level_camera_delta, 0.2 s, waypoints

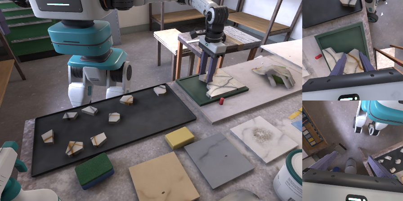R -599 217 687, 0 100 0, 98 0 -21, 128. L 240 451 714, 0 100 0, -29 0 96, 52. Camera 508, -1 64 77, 100 2 0

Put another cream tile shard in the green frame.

R500500500 L502504500500500500495
